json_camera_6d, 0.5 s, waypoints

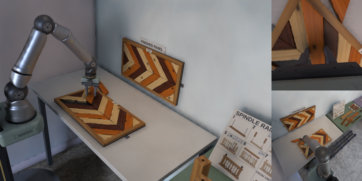R -293 22 1653, -7 87 49, 100 8 -2, 43. Base. Camera 888, 6 -87 -49
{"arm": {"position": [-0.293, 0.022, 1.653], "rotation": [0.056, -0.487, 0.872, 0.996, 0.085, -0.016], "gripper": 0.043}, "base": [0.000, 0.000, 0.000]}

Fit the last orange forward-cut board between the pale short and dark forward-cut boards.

{"arm": {"position": [-0.293, 0.029, 1.658], "rotation": [0.063, -0.486, 0.872, 0.996, 0.088, -0.024], "gripper": 0.033}, "base": [0.000, 0.000, 0.000]}
